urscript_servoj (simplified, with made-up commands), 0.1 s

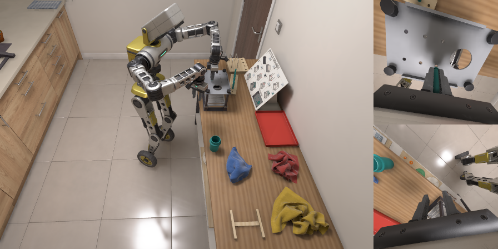R joints 102 39 -92 103 -79 94 162, 430 -142 228, 0 0 -100, -99 13 0, 33. L joints 103 33 -95 101 101 -90 -85, 432 108 214, 0 0 -100, 47 -88 0, 11. Torso joints 469. Base. Camera 825 -1172 1238, -27 60 -76, 90 44 3
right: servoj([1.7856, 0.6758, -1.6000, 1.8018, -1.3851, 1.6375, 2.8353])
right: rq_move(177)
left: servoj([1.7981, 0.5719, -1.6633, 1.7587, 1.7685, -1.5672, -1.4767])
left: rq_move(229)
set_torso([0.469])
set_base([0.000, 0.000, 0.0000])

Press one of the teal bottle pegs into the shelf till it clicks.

left: servoj([1.7886, 0.5675, -1.6675, 1.7577, 1.7589, -1.5590, -1.4744])
left: rq_move(255)
set_base([0.000, 0.000, -0.0002])
